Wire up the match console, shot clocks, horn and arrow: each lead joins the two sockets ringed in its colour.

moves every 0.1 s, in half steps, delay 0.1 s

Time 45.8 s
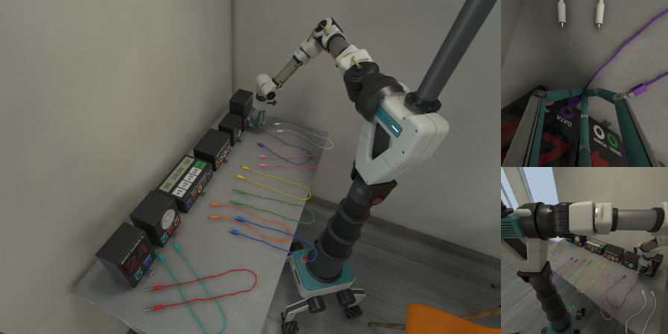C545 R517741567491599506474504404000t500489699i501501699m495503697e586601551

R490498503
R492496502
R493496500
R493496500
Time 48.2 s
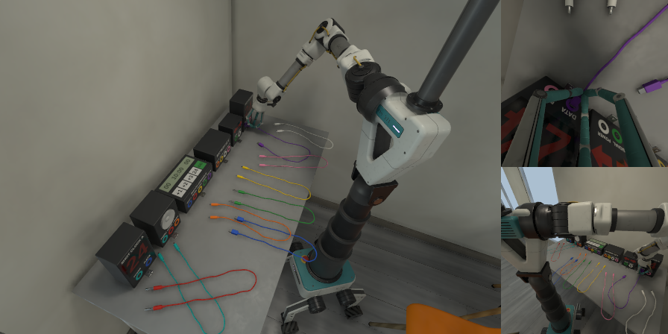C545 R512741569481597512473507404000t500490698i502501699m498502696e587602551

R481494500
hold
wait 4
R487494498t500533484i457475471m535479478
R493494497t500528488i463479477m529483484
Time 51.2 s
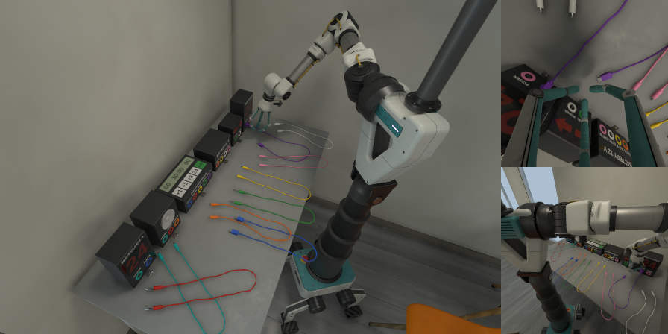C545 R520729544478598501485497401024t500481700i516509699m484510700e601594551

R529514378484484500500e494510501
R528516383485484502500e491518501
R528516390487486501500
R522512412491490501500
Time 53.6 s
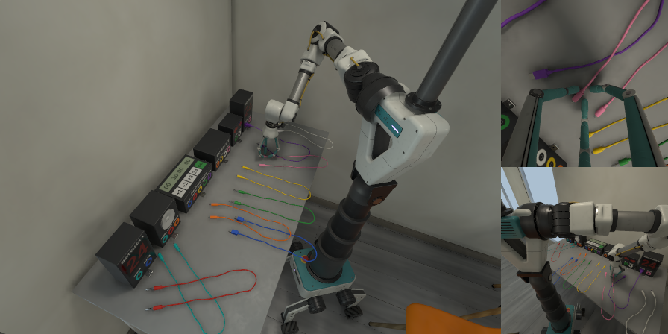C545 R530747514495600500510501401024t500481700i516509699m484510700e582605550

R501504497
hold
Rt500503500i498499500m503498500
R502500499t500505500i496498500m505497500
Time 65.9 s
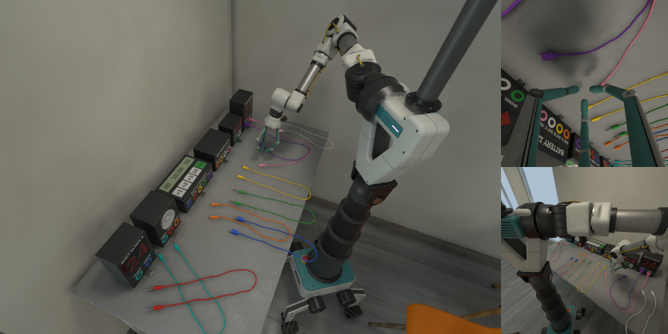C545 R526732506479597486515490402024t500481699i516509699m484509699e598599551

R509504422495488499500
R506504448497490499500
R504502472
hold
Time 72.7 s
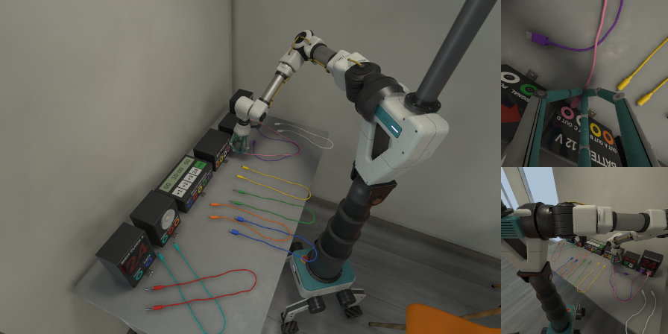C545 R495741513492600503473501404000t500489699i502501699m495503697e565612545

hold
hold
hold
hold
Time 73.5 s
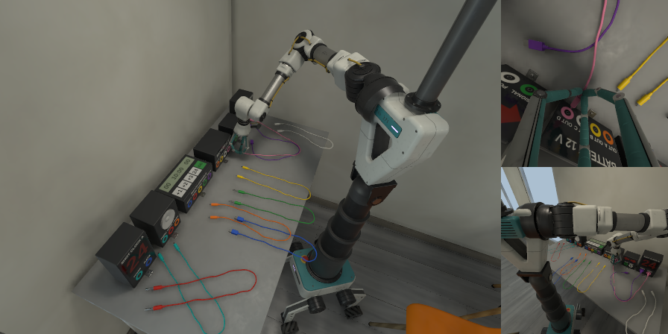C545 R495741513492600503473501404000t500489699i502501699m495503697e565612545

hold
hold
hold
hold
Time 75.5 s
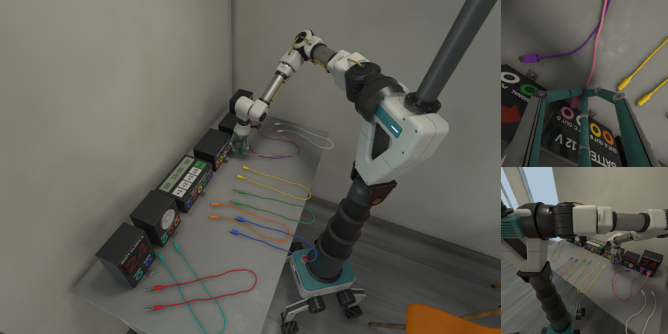C545 R495741513492600503473501404000t500489699i502501699m495503697e565612545

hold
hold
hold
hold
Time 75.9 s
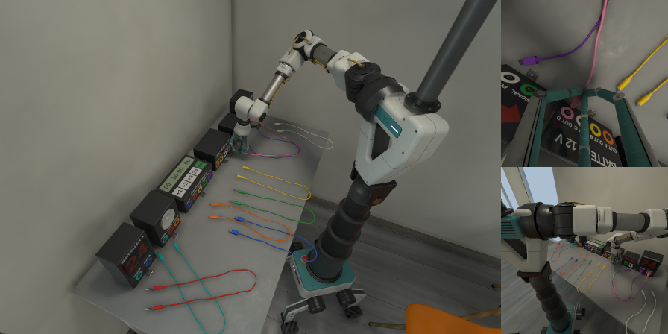C545 R495741513492600503473501404000t500489699i502501699m495503697e565612545

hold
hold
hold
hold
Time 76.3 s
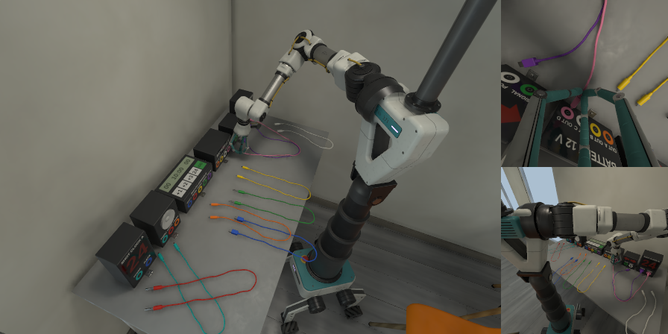C545 R495741513492600503473501404000t500489699i502501699m495503697e565612545

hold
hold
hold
R495498499501508502500
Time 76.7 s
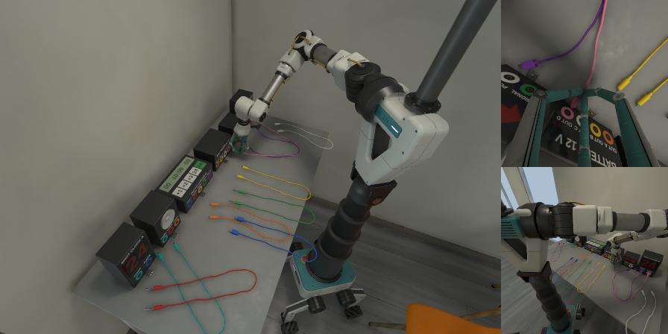C545 R495741513492600503473501404000t500489699i502501699m495503697e565612545

R486500499500512504500
R483500499500512504500
R487498501
R490496503
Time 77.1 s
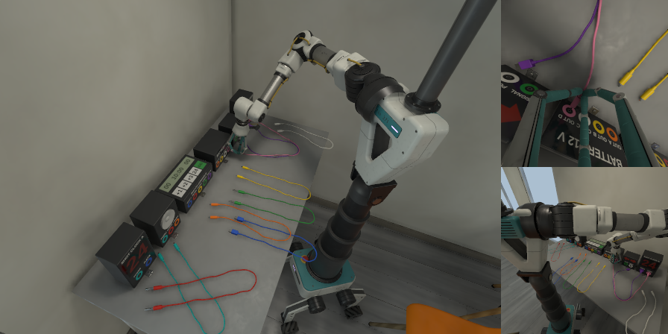C545 R492741513491599504467500406000t500489699i502501699m495503697e564613545

R493496504
R492498502
R492498502
Rt500525489i468482481m526485486
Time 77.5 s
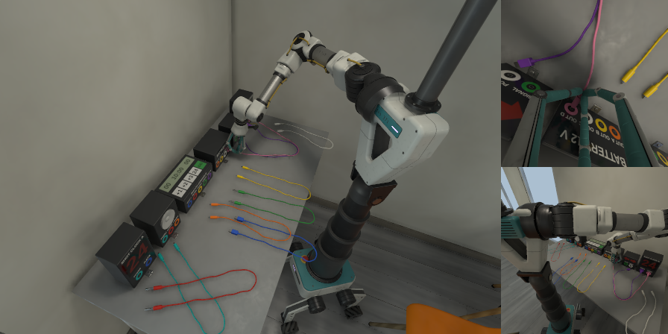C545 R491742514491600504466500406000t500489699i502501699m495503697e563613544

Rt500528487i465480478m530483483
R496496500t500531485i461478474m533481480
Rt500531486i461478475
hold
Rm532482481
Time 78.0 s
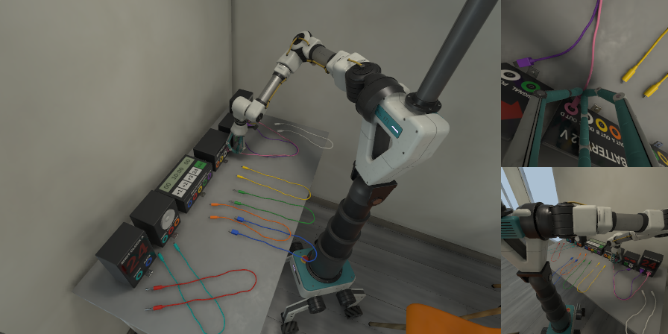C545 R491742514491600504466500406000t500489698i502501699m496502696e563613544

hold
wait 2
R497494502505500509500t500538481i453473466m540477474
R497494502508500516500t500540479i452472463m542476471
R498494501511500522500i451472463m542476471
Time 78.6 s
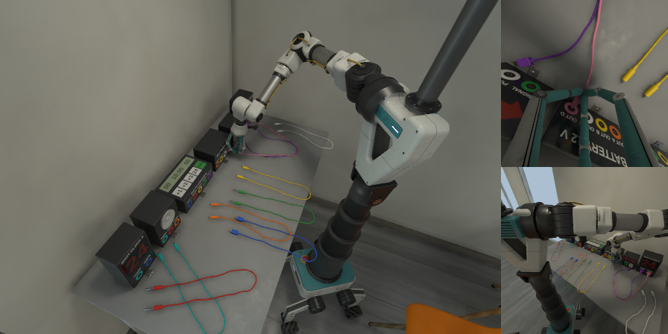C545 R491742514489599505466501406000t500489698i502501699m496502696e564613545

R496494500509500523500
R491494501506500518500
R483494503
R478492506
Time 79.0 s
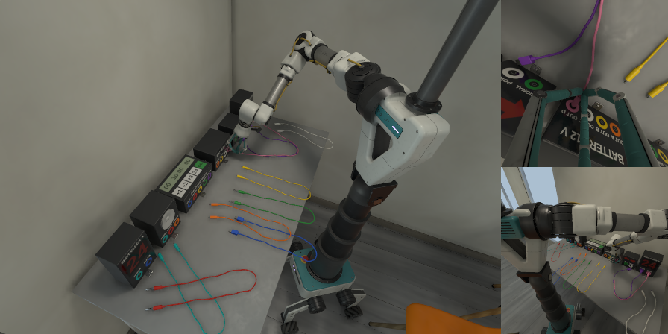C545 R490741514478597509466501406000t500489698i502501699m497502695e566613546

R475492508
hold
hold
hold
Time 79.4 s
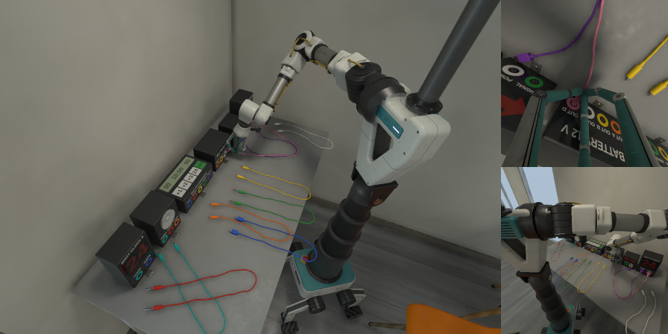C545 R489741515478597509466501406000t500489698i502501699m497502695e566613545

hold
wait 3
R490494503t500534484i458476471m534480479
R496496500501500502500t500529487i463479477m529483484
R502496499t500525490i468482481m524486488
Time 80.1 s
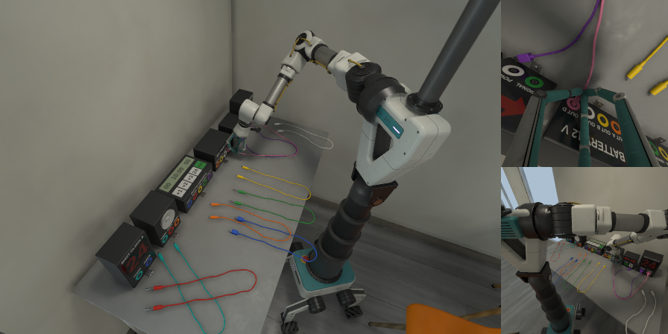C545 R489741515478597509466501406000t500489698i502501699m497502695e566613545

R507498496t500523491i470483483m523487489
R507498496t500516493i480489488m515491493
R507498496t500503498i499499497m499500500
Rt500494501i513507501m488507504
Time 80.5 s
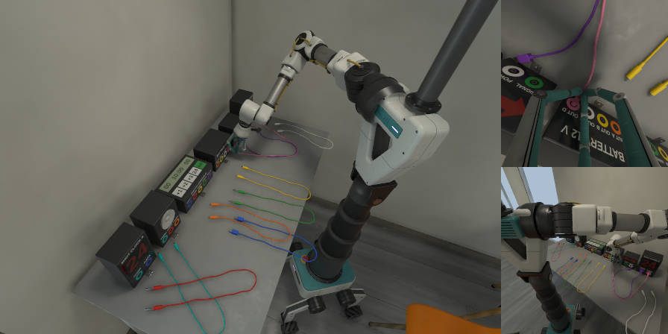C545 R489741515478597509466501406000t500488698i502501699m497502696e566613546

Rt500493501i515509501m487508504
Rt500493502i515508502m491506503
Rt500498500i505503500m497502500
hold
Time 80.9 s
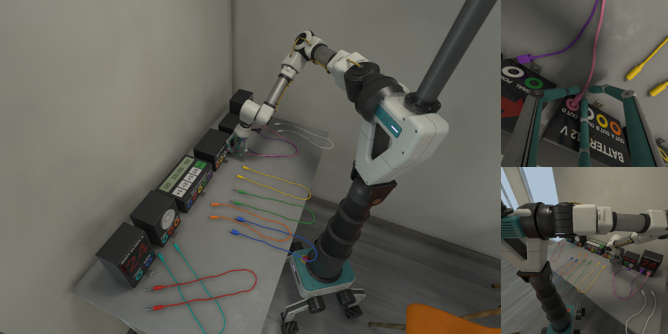C545 R490741514478597509466501406026t500481700i517510700m484510700e566612546

Rt500501500i498499500
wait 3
R506480494
R511460487
R515446463497496502500
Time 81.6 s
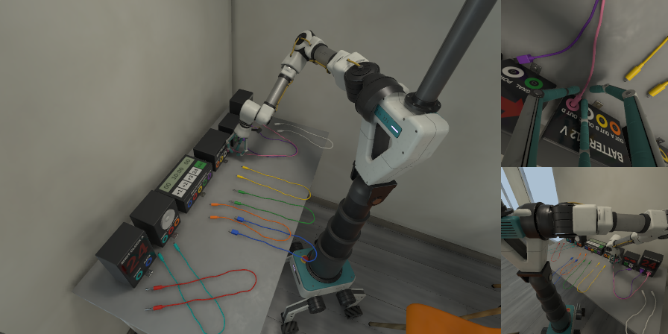C545 R490740514478597509466501406024t500482700i516509700m484509699e568612546

R517444439494492501500
R519456414491490501500
R519472400489488502500
R519490391489488502500
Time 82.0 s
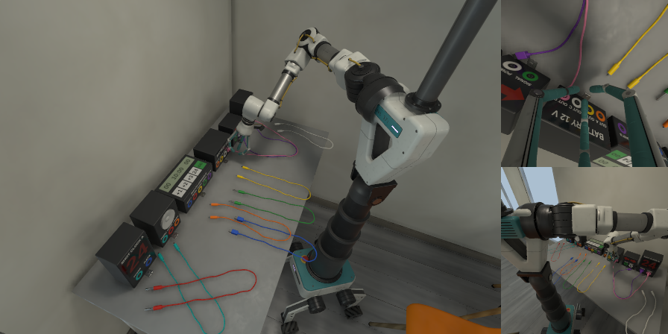C545 R493731502476597504470497405024t500482700i516509700m484509699e569610547

R520504390489488502500
R520512393488490500500
R519514403488490500500e460514484
R516510421491492501500e468512486
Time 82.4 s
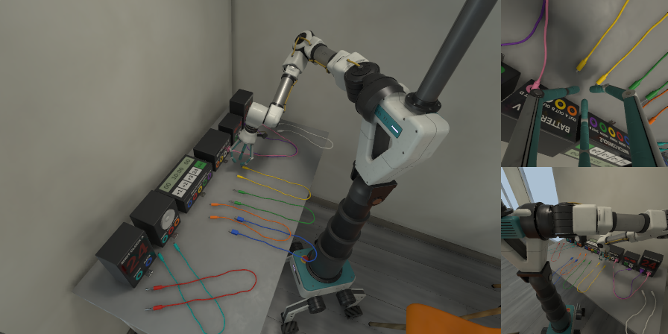C545 R496732483476597496477491403024t500482700i516509700m484509699e563614544

R510504443494494501500e478508490
R508504467
hold
hold
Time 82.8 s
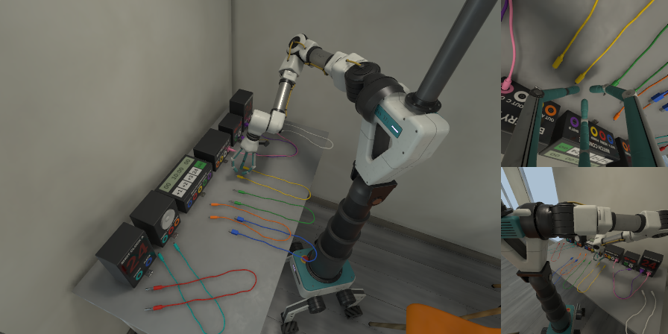C545 R497733473476597492480487403024t500482700i516509700m484509699e559615543

hold
hold
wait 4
R507512500506500490500
R510526501509500480500
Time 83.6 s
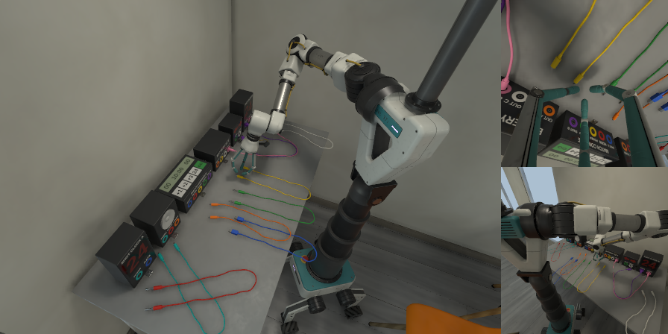C545 R497733473476597492480487403024t500482700i516509700m484509699e559615543

R512540500514500473500
R512544500516502472500
R512544500513502478500
R507540500
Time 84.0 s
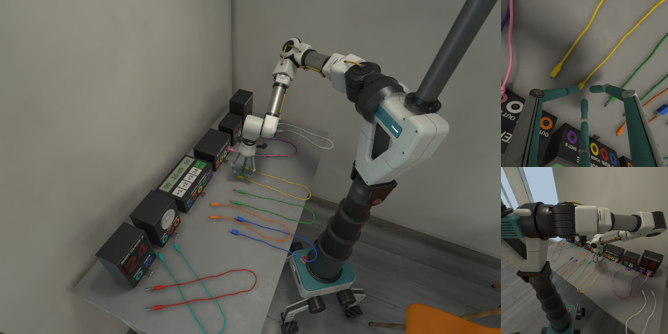C545 R500741474491600500479498402024t500482700i516509700m484509699e549620537

R505532501504500495500
R504524500
hold
hold
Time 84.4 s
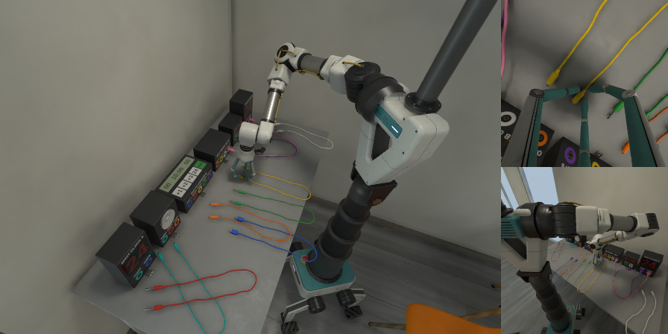C545 R501747474495600502478501402024t500482700i516509700m484509699e547622535

hold
R503498498t500503500i497498500m502499500
Rt500505500i496497500m504498500
R502500499t500505500i495497500
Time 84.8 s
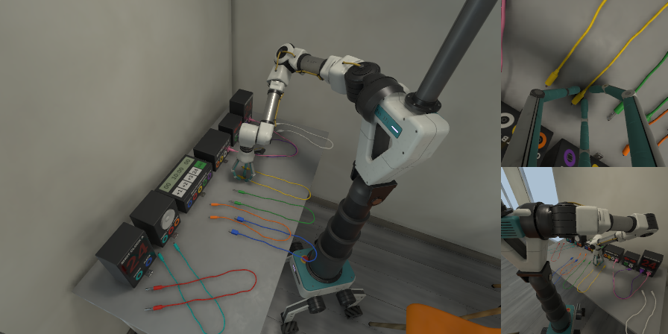C545 R501748474495600502478501402018t500485700i513508700m486508699e546622534

Rt500505500i495497500m504498500
Rt500505500i495497500m504498500
Rt500501500i495497500m504497500
Ri495497500m499500500
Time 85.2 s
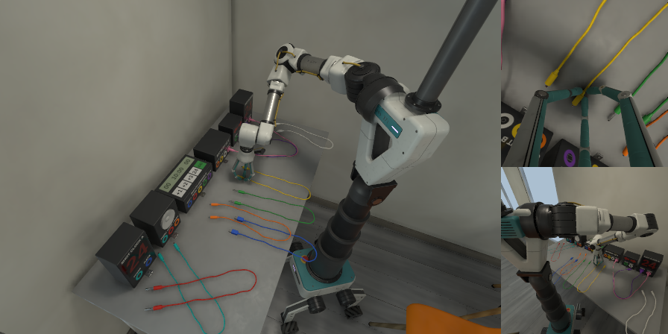C545 R501748474495600502478501402011t500488700i509505700m489507700e546622534

Ri494497499
Ri494496499
Ri494496499
hold
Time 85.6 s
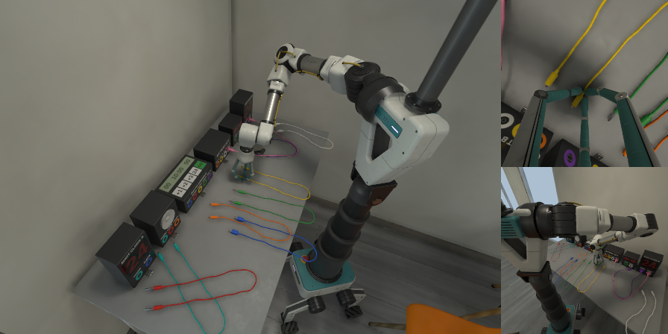C545 R501748474495600502478501402009t500487700i505503700m487508700e546622534

Ri495496500
Rt500506498i494496497m506496498
Rt500513496i486492493m514492495
Rt500519493i480488489m520488492
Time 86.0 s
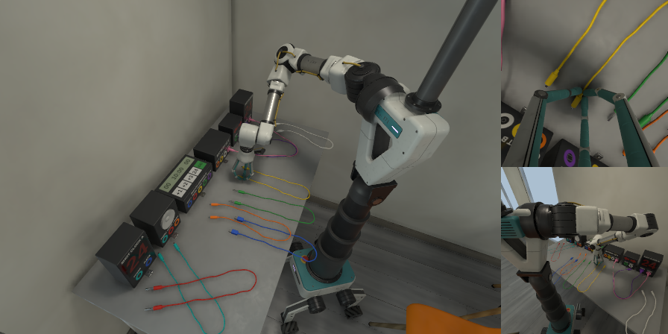C545 R501748474495600502478501402002t500489700i502503700m493505698e546622534

Rt500513495i485490492m511493495
hold
hold
hold
R503498498
hold
hold
hold
R502498499
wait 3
R502486499t500515495i482488491m512492495
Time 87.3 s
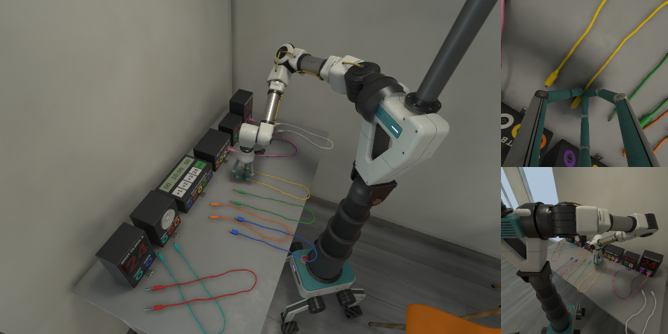C545 R501748474495600502478501402001t500490699i502503700m495504697e546622534

R502470499t500522491i473483485m521487490
R500444496t500523490i471482483m522486488
R495426487498502501500m522486488
R476428461t500524490i471482483e485476495
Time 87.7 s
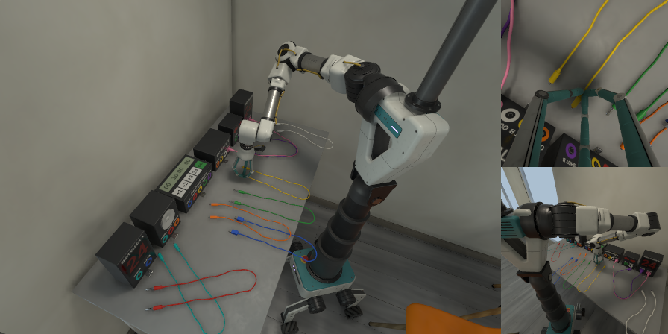C545 R501742474495600502478501402000t500490699i502503700m496503697e548621536

R457444432501504502500e452490470
R441462409
R433474400503504501500
R434480397501502502500
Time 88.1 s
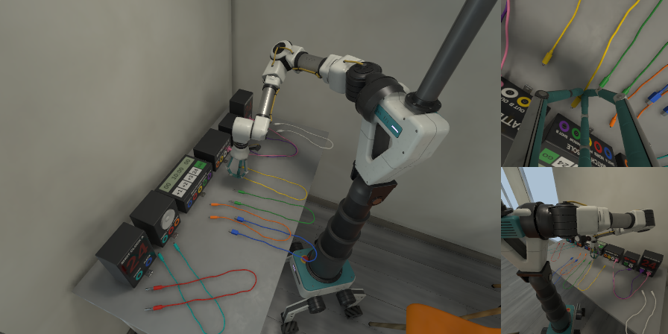C545 R491732460494600503476501403000t500491699i502503700m496503697e537619528

R433482400499502503500
R431492408499504503500
R425502421500504504500
R427526455
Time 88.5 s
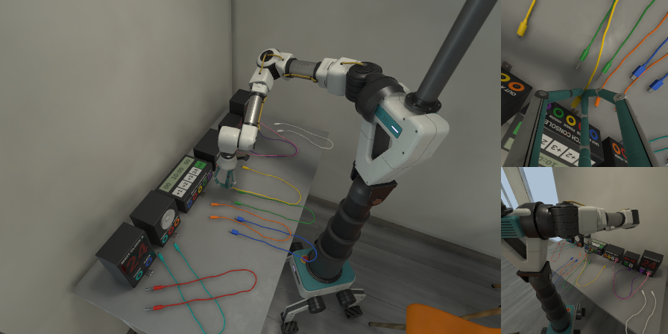C545 R478731444493600503474501403000t500491699i502503700m496503697e524622515

R433544486e471520455
R448550510501502502500e483516471
R463542515
R480524510
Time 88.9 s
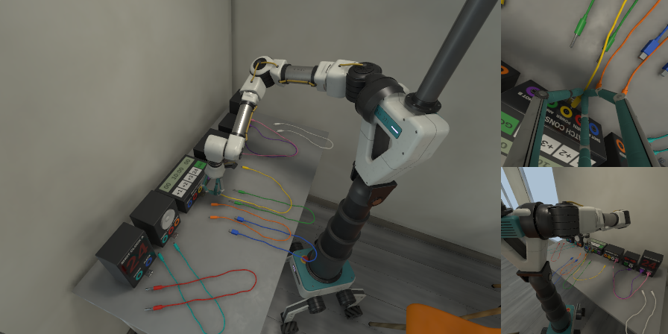C545 R467739443492600504473501404000t500491699i502503700m496503697e520625508

hold
hold
hold
hold
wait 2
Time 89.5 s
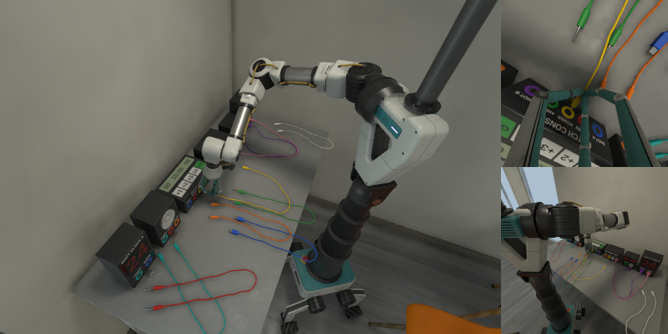C545 R466741444492600504473501404000t500491699i502503700m496503697e519626507

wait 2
R493498500500504500500
R487500501501508502500
R484500500
R487498501
R489496502
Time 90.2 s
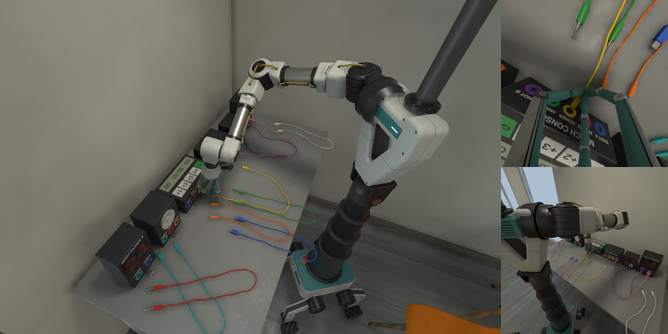C545 R463741444492600504470502405000t500491699i502503700m496503697e519627506

R492496502
R492496502
R492496502
Rt500525489i469481482m523486488
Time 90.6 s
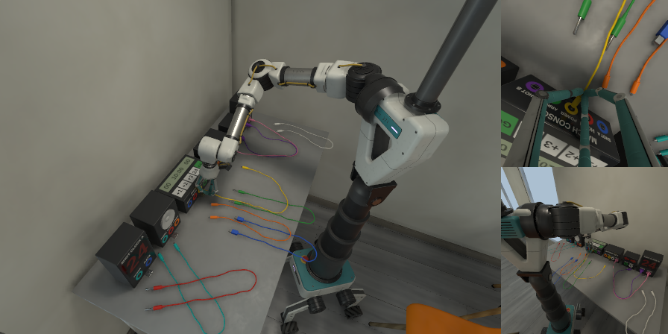C545 R462741445492600504470502405000t500491699i502503700m496503697e519627505

Rt500528487i465479478m527483485
Rt500531485i462477475m531481482
Rt500533485i460476474m532481481
hold
hold
